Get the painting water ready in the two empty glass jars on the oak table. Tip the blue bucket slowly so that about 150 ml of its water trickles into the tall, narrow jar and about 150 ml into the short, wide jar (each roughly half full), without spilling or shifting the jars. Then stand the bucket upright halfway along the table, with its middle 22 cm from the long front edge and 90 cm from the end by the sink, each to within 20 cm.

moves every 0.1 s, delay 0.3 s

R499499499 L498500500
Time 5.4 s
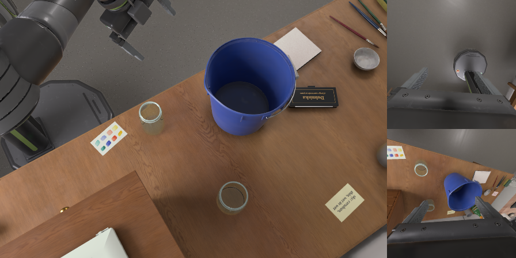C568 R482667374543590503557470576110e438600304 L374683516500600500552500415110e323575517

hold
R502497499502502499500
R507494499505505498500
R514492499507509498500
R518490499510512498500
R520488500512514498500e515535491
R523488500514516499500e518540494
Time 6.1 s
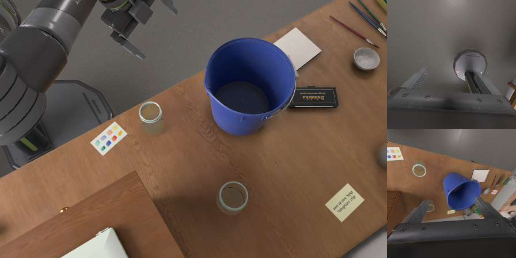C568 R484666374545589505559466573110e440606302 L374683516500600500552500415110e323575517

R524489500515518500500e522544498 L499499500
R524491503516518502500e525550503
R522493504516518504500
R520496507515517505500
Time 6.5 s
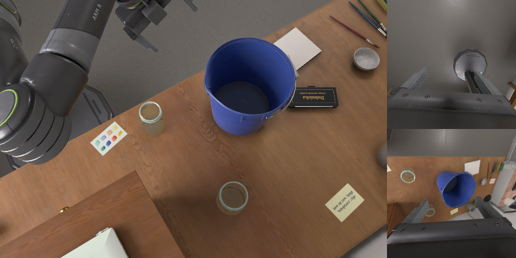C568 R494661375548587511572454552110e445618299 L374683516500600500552500415110e323575517

R516498510513515506500
R513499512512513507500
R510500513510511507500
R506500512507509506500
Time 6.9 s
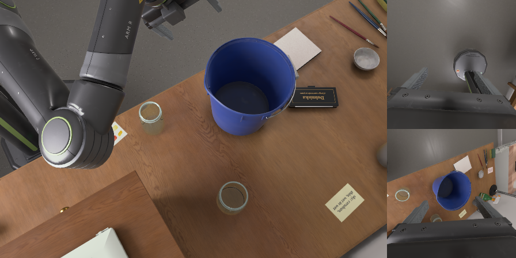C568 R504658377546587519585450519110e457638303 L374683516500600500552500415110e324575517

R503500509505506505500
R501500506503504503500
R499500503
R499499501501500500500
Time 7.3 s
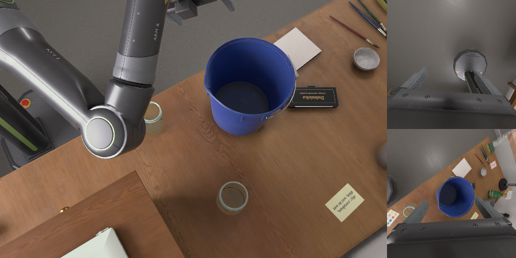C568 R509659382540588525591459496110e467652313 L374683516500600500552500415110e323575517

hold
hold
hold
hold
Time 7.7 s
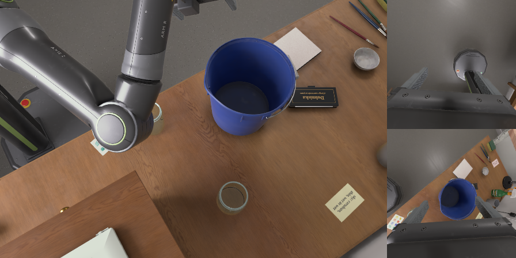C568 R510659384539588526592462492110e469655316 L374683516500600500552500415110e323575517

R498499500
R497499500
hold
R497499499
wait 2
R502499501501503501488
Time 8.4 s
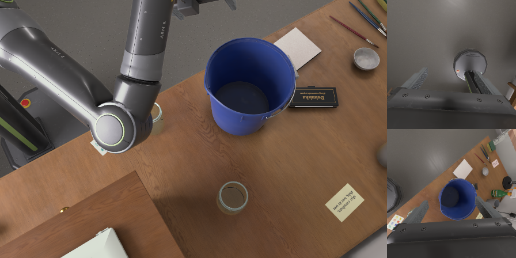C568 R510659384539588526592462492110e469655316 L374683516500600500552500415110e323575517

R506499503503506501477
R513500506506511502500
R519502507509516503465
R524505508511521504500
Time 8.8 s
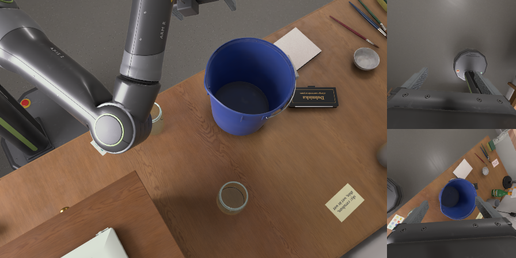C568 R510659384539589526592463490110e469655316 L374683516500600500552500415110e323575517

R527507508511524504479
R527510508511526503500
R526513507510526502488
R525516506509526501500
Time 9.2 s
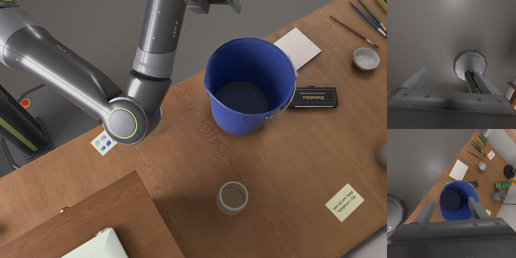C568 R519660387541587528589470465075e473661323 L374683516500600500552500415110e323575517

R524518506508526501500
R522519505508526500500
R520520505507526500500
R518521504507526500500
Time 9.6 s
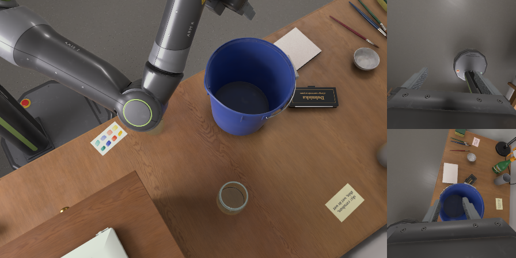C568 R531666391547585524568482429052e476670334 L374683516500600500552500415110e323575517

R517521504506526500500
R515521504506527500500
R514521505506527501500
R513521506505527501500
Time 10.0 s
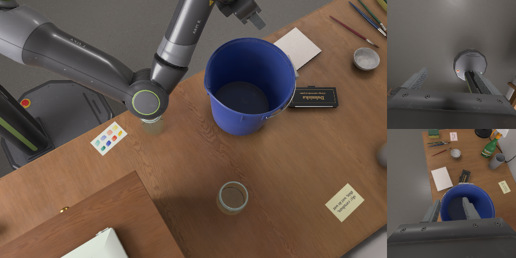C568 R541675393554583513535492407052e477679345 L374683516500600500552500415110e323575517

R512521506504528502500
R511520507504528503500
R510519507503527503500
R510518507502527504500
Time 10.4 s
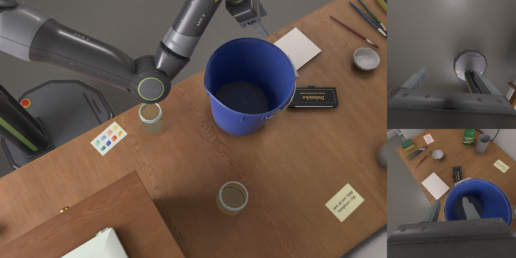C568 R548685395555584498495501400052e476686359 L374683516500600500552500415110e323575517

R509516506501526504500
R506512504500522504500
R504508503500518504500
R502504501500512503500
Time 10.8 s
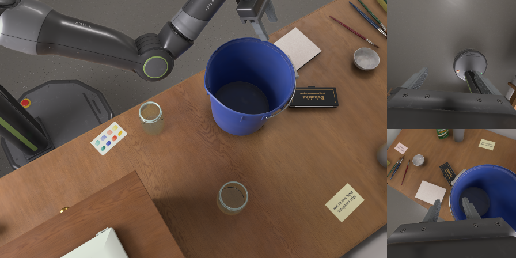C568 R553694398545587480454504412052e477686374 L374683516500600500552500415110e323575517

R501502500500507502500
hold
R499499499501501500500
hold
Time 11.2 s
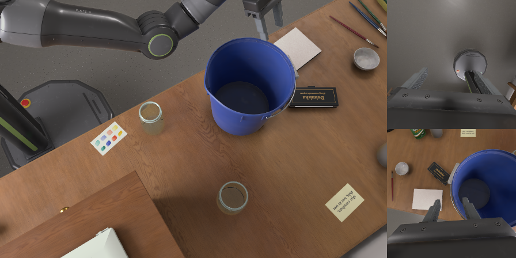C568 R556699400532589469431500428052e479679384 L374683516500600500552500415110e323575517

hold
hold
hold
hold
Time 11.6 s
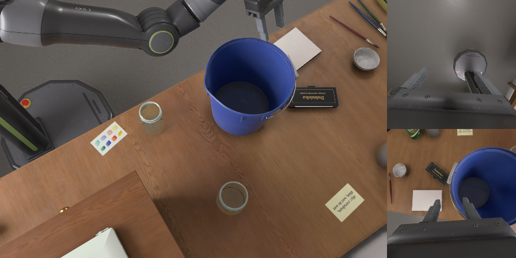C568 R556699400531590469429500430052e480678384 L374683516500600500552500415110e323575517

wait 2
R503506496499500501500
R507514493498500502500
R509522490497500503500
R510527488497500503500
R508529487497500503500
R506528487496499503500
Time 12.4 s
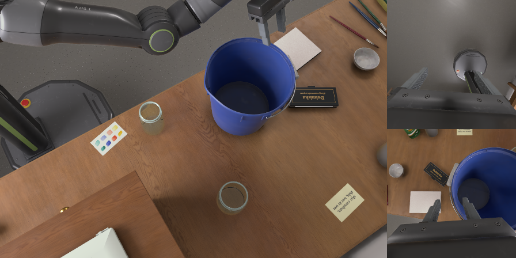C568 R558703398529590467428497430052e480677385 L374683516500600500552500415110e323575517

R504523488497499503500
R502518491498500502500
R501512493498500501500
R500507495499500501500
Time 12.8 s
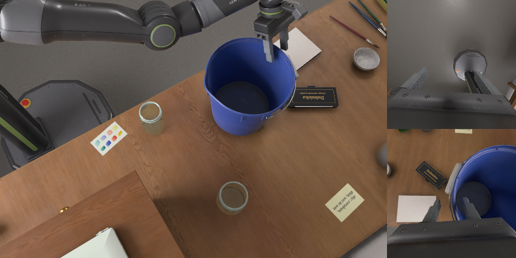C568 R562716393524589462429489430052e481674386 L374683516500600500552500415110e323575517

R498503497
hold
hold
R498498499500500500460
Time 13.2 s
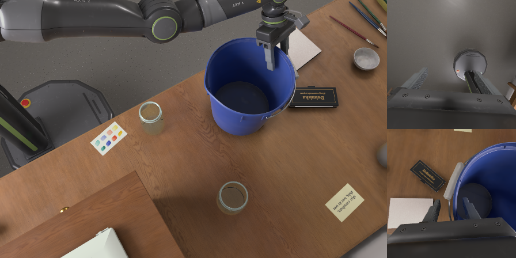C568 R564722390522589460429486431052e482670389 L374683516500600500552500415110e323575517

R498498499500500500460
R497498500500500500460
hold
R497499499
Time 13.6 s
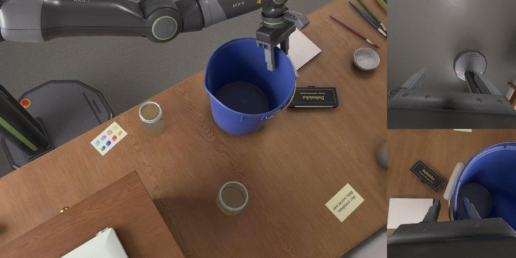C568 R564722390522589460429486431052e482670389 L374683516500600500552500415110e323575517

hold
hold
hold
R497499499500500500464
hold
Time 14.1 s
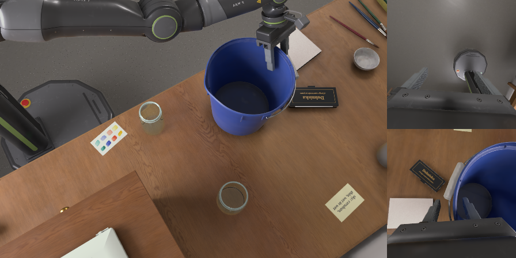C568 R564722390521589460429486431051e482670389 L374683516500600500552500415110e323575517

hold
hold
hold
hold
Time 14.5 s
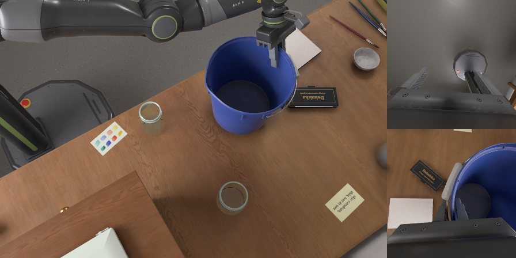C568 R564722390522589460429486431018e482670389 L374683516500600500552500415110e323575517

hold
hold
R497499499500500500500
R496498498500500499500
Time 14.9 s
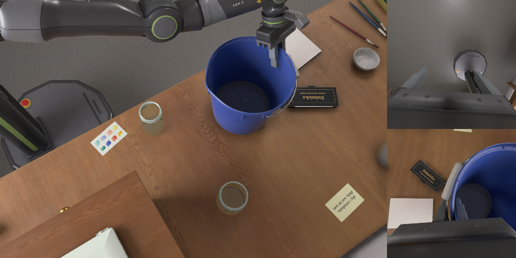C568 R564722390522589460429486431018e482670389 L374683516500600500552500415110e323575517

R494495498501500497500
R492491496502500495500
R489486495502500492500
R485483494503500489500
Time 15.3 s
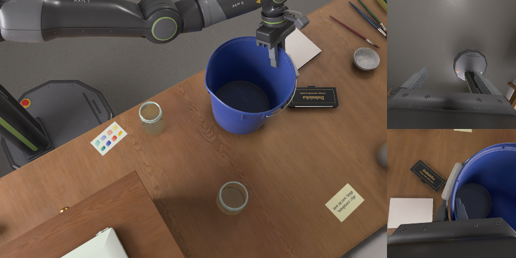C568 R563722391522589460429486430018e482671388 L374683516500600500552500415110e323575517

R481481493503500487500
R478480493504500486500
R475480492504500485500
R473480491504500484500
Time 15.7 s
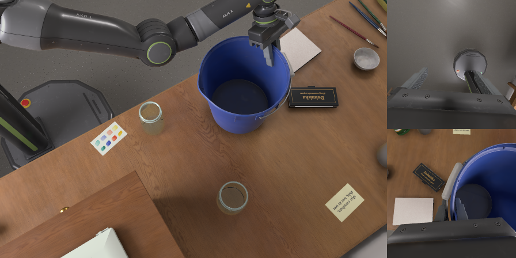C568 R559717389530588463428495430018e477685379 L374683516500600500552500415110e323575517

R472481491504500484500
R473483491504500485500
R476486492504500487500
R480489493503500489500
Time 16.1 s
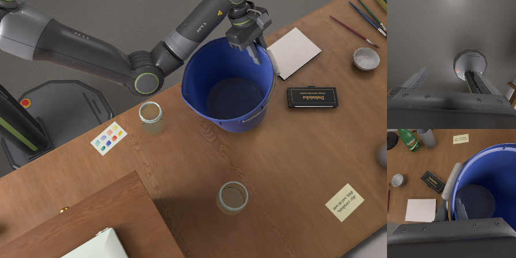C568 R548709386548582468429514431018e469698365 L374683516500600500552500415110e323575517

R485492495502500492500
R489493497501500494500
R493494498
R497495499500500498500
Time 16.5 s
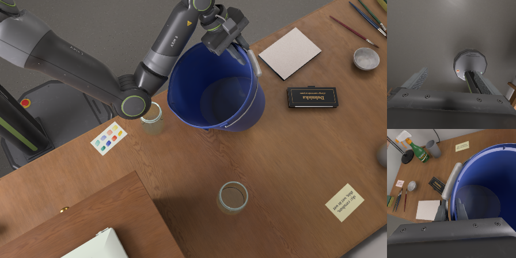C568 R538703382562573474434532432018e462705354 L374683516500600500552500415110e323575517

R498496499
hold
hold
hold
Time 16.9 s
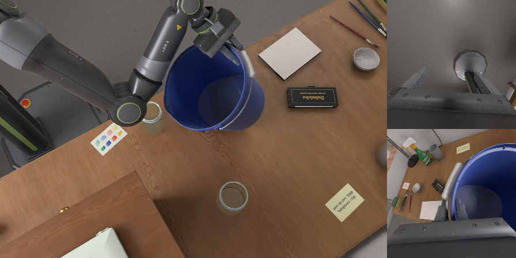C568 R535702381566571475436537433018e460706351 L374683516500600500552500415110e323575517

R498493500e501497505 L498496500e503495500
R498487500e501490505 L498489500e503489500
R498479500e501483505 L497482500e503482500
R498473500e503478505 L497477500e502478499
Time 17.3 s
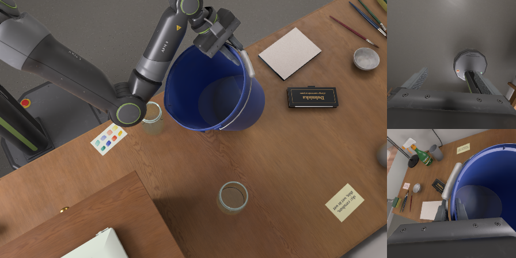C568 R535702381567570475436537433018e459706351 L374683516500600500552500415110e323575517

R497469500498500500500e505476505 L497474501e499478498
R497472499e504478505 L497477501e501479499
R498476500e502480505 L497480500e504479499
R498478501e501480503 L497481500e505479499
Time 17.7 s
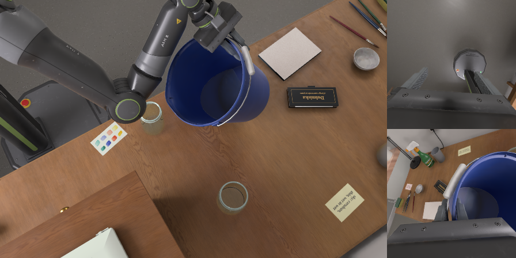C568 R535694382567570476436538433018e460699351 L374675516500600500552500415110e322568517

R498478500e501480503 L498481500e505479499
R498477499498500500500e501481504 L497481500e505479500
R497477499e501480504 L497480501e505479500
R497476500e501479504 L497479501e504478499
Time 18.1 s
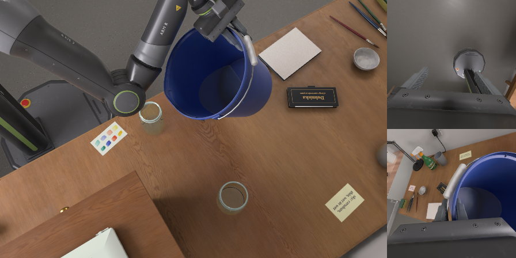C568 R535685381567570475436537433018e460690351 L374666516500600500552500415110e321560517

R497477501e501479503 L497480500e505478499
R498479500e500481504 L497482500e507478500
R498484500e498484504 L497487500e511479501
hold
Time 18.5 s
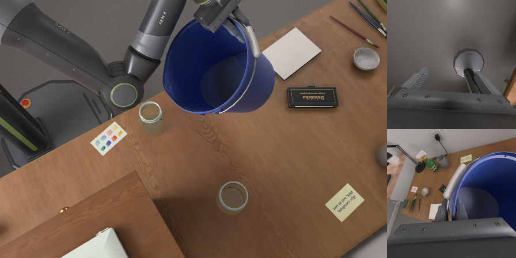C568 R535676381567570475436537433018e460681351 L374657516500600500552500415110e321551517

hold
hold
L498498501
hold
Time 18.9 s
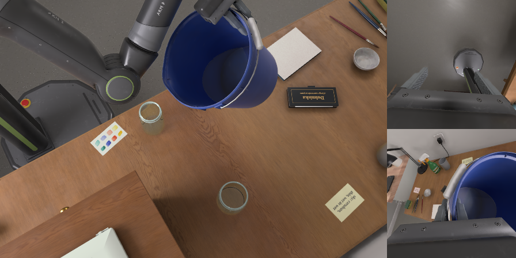C568 R535670381567570475436537432018e459675351 L374652516500600500552500415110e323543518

hold
hold
R496497499
R494499499499500498500
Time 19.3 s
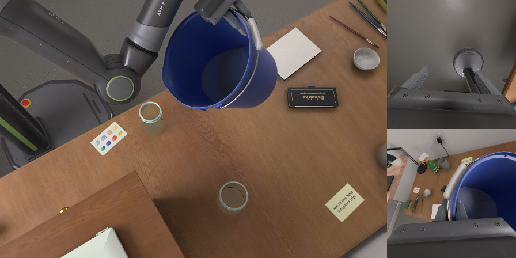C568 R535670381567570474436537433018e459675351 L374652516500600500552500415110e323543517

R491501500499500497500
R488503500499501495500
R485505500499501494500
R482508500500501493500
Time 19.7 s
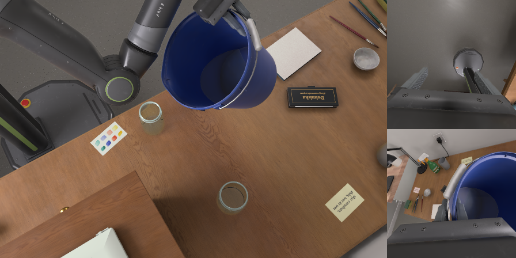C568 R534671381568569475436538433018e458676351 L374652516500600500552500415110e323543517

R480510500500500493500
R480511500500500492500
R480510500500501492500
R481508500501501493500
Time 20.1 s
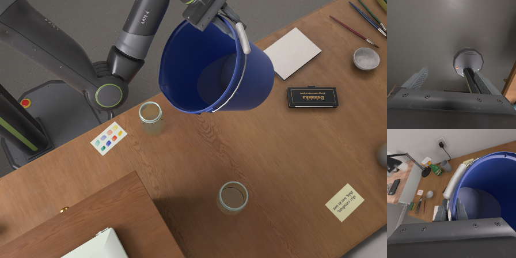C568 R529674381574562474440544433018e450683350 L374652516500600500552500415110e323543517

R483507500500501494500
R487505500499501494500
R490503500499500495500
R493500500
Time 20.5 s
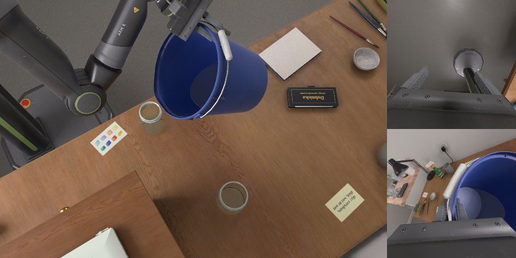C568 R521680381581553475445552435018e435692351 L374651516500600500552500415110e323543517

R495499500
R497498499499500499500
R499497499499500497500
hold
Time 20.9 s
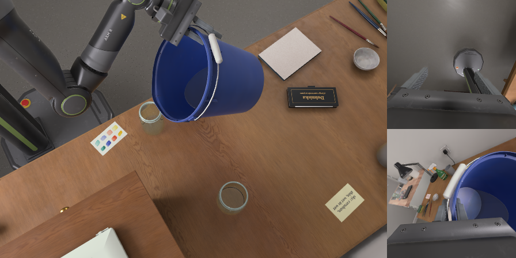C568 R517683381584548475448556435018e427696352 L374652516500600500552500415110e323543517

R498497500
hold
hold
hold
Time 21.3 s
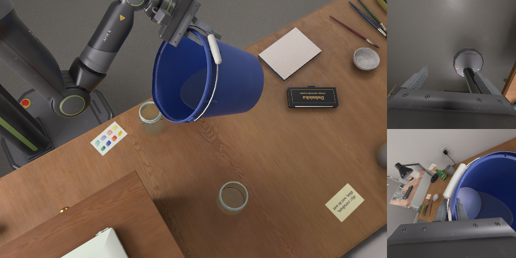C568 R517683381584547475449556435018e426696352 L374652516500600500552500415110e323543517

hold
R498496499499500498500
hold
hold
